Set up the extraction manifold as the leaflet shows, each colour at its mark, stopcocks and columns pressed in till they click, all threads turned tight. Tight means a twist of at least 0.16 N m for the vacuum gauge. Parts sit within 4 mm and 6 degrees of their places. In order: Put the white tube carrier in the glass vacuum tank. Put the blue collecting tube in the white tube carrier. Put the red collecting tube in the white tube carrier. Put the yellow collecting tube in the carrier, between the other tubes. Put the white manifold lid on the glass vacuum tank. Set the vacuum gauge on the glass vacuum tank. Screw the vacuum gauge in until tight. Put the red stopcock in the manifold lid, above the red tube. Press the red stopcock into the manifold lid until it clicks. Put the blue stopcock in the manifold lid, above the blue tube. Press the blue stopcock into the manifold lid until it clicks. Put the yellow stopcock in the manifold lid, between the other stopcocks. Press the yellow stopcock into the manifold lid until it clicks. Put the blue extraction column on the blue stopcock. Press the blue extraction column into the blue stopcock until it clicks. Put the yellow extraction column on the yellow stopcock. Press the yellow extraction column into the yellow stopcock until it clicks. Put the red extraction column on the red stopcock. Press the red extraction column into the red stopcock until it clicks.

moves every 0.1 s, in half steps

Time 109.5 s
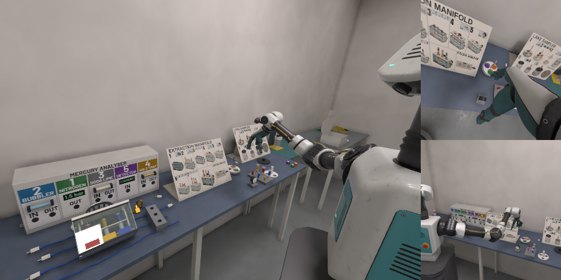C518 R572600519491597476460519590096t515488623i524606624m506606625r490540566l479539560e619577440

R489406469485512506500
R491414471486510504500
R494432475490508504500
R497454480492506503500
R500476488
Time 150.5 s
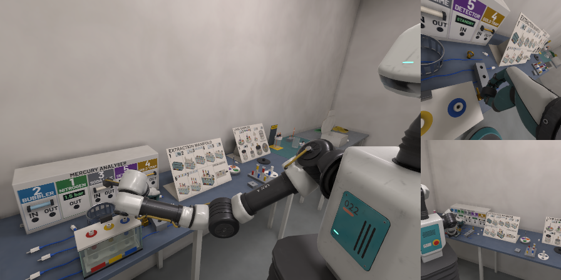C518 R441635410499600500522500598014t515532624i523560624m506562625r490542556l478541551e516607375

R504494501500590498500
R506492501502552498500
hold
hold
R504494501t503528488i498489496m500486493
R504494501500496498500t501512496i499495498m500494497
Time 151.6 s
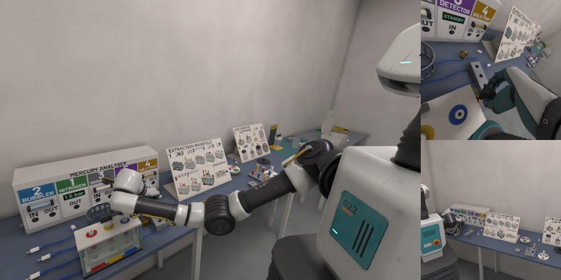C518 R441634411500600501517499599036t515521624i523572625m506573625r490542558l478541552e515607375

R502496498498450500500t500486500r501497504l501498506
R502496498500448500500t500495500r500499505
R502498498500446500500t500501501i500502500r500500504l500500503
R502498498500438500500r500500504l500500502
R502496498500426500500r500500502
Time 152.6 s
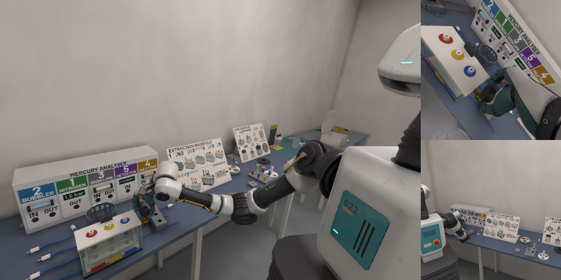C518 R441634411501600501407500537052t515513624i523580625m506580625r490541566l479539559e538615401

R501496496498392500500t500505500i500495500m500495500
R501496494498408500500i501496500
R501498494498426500500t500505500i502496500m500495500
R499498494498436500500t500504500i501496500m500495500
R499498496498440500500t500504500i501497501m500501500
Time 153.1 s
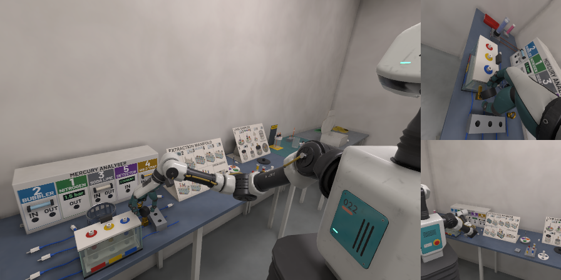C518 R441634410500600501408500462039t515519624i524571625m506575625r490541566l479539559e540605418

R502496498500444500500t500504500i500497501m500501500
R504496497500446500500t500505500i500496500
R501496496500448500500t500505500i500494500
R501496496500450500500t500505500i500494500
R501498496500452500500t500505500i500495500
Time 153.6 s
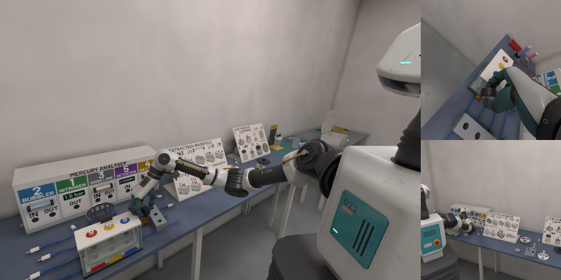C518 R441634410500600500436500423028t515526625i524564626m506573625r490541566l479539559e531600416

R502498498500458500500t500505500i500494500
R502498498500466500500t500505500i500494500
R504498497500476498500t500500499i500499500m500501501
Rt501512496i498493497m500495499r500500499l500500499
R504500499502502500500t502525490i497487494m500489497r500500497l500500497
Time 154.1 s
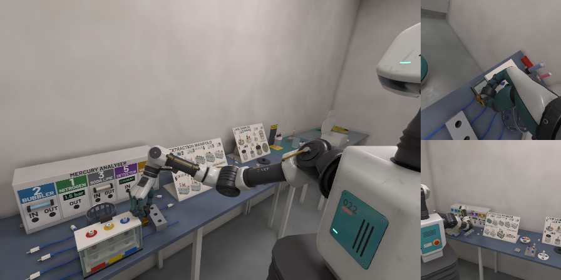C518 R441634410500600500458500409022t515529624i524561626m506571624r490541566l479539559e524596412

R502498500502540500500t504534485i497482492m500486495
R502496500502576500500t504532486r500500497l501500497
R502496498500594502500i497480493r500500497
R500496498500596502500t506530487i496481492m499492497l501501498
R500496498500596502500t507530487m499491497r500500497l500501498
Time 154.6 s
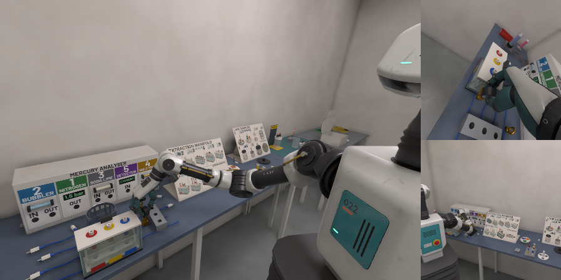C518 R441634410501600500414501449014t512533623i525560625m507565622r490540561l479540555e538603418

R498496500500598502500t508530487l500500498
R498496500500602500500r500501497l500500498
R498496502500608500500
R500496502502614500500
R500496502502614500500t508531486i497481492r500501499l500501499
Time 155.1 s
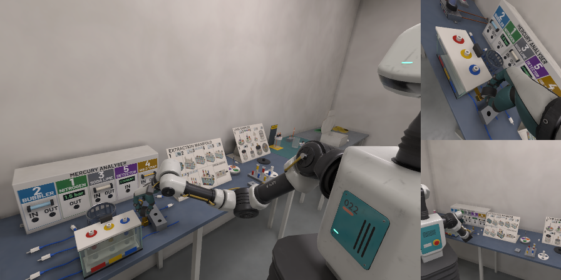C518 R441634410499600499408500539014t514533623i524560625m506564622r490541557l479540552e539616401

R500496502502612498500
R503496504502612498500
R502496502502614498500r499501499l500501499
R504496501502614498500
R504496501502614498500
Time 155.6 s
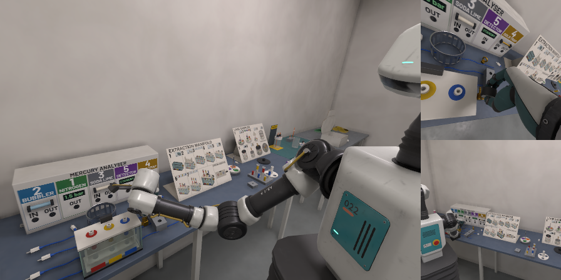C518 R441634410499600499484501599014t514533623i525560625m506564622r490542556l478542551e521612378

R504496501502610498500
R506496501502602498500
R506494501502568500500
R506494501500528500500t509531486i495481492
hold
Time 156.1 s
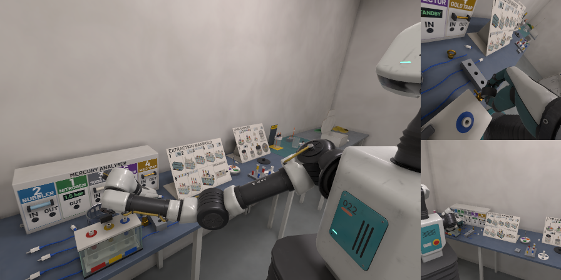C518 R441634410499600501551500586014t514533623i525560625m506564623r490543556l478542551e507597373

hold
R506496501500500498500t505518494i498489496m500496498
R504496501500494498500t499502500i501499500m500501500
R504496501500474498500t499498500i501502500m500503500
R504496501500452498500t499497499i500504499m500505500
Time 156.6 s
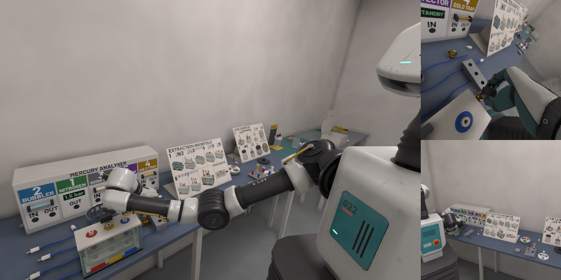C518 R441634410500600501545500589018t514530624i525561626m506564622r490543556l478542551e508599373

R504498501500442500500t500491499i500512499m500510501r500499502l500499501
R504496499500444500500t500482500i500519500m500517502r500500504l500498504
R502496498500448500500t501483500i499515500m500512502r500499503l501497504
R500496498500450500500t501492500i499507500m500505501r500499506l501499505
R500498498500450500500t501499500
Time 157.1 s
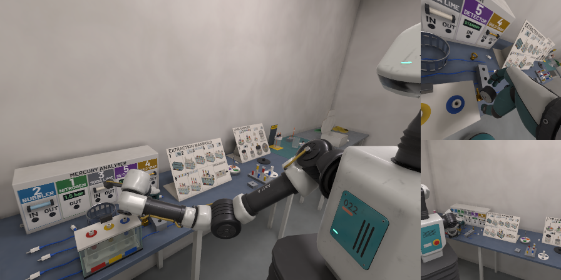C518 R441634411500600501497499600054t515512624i524580625m506581625r490541561l478539555e518610376

R502498498500446500500r500499505l500500503
R502496498500438500500r500500502
R502496498500428500500r500500502l500500502
R502496498500412500500l501500501
R502496498498398500500l501500501
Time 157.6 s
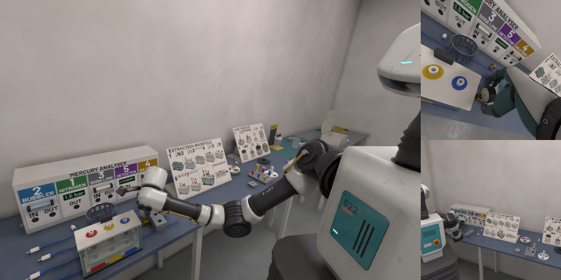C518 R441634411500600501440500580053t515513624i524580625m506580625r490541566l478539559e530617386

R502496498498390500500
R502496498500388500500
R501496496500388500500
R501496496498392500500t500506500i500495500m500496500
R501496494496408501500i501496501m500496501
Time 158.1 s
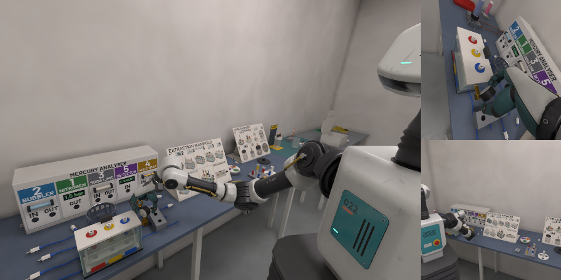C518 R441634411500600501400500493049t515514624i522576625m506579625r490541566l479539559e541609413

R501498494498426500500i501497501m500496501
R499498494498438500500t500504500i501496500m500496500
R499498496498442500500i501495500m500495500
R502498498500444500500t500503500i500495500m500495500
R504496497500446500500t500503500i500495500m500496500
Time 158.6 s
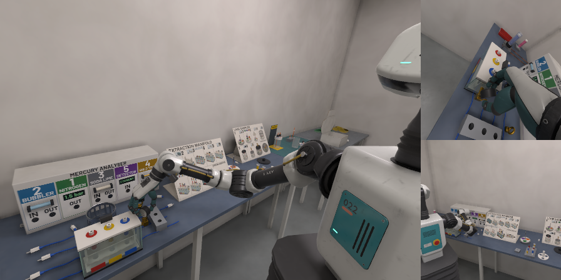C518 R441634410500600500421500439034t515520624i524568625m506571625r490541566l479539559e536602418

R504496497500448500500t500504500i500495500m500495500
R502496498500450500500i500495500m500495500
R502496498500452500500t499504500i500495500m500495500
R503496495500458500500t499504500i500495500m500495500
R504496497500466500500t500504500i500494500m500495500
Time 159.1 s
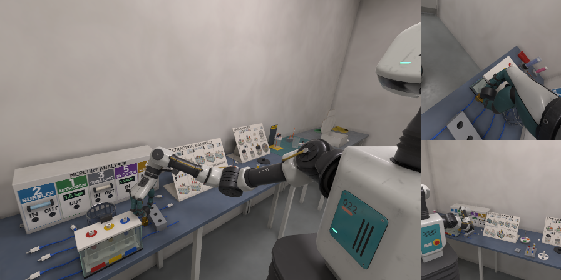C518 R441634410500600500454500411022t515526624i524561626m506564625r490541566l479539559e525597413

R504496499502476500500t500504500i500499499m500495500
R504496499502488500500t500504500i500500499m500495500
R504496501502502500500t500501500i499496499m500499500
R502498502500538500500t501512497i498489498m500494497r500500498l500500499
R502498502500576500500t502525491i497483494m499488493r500500497l500500497
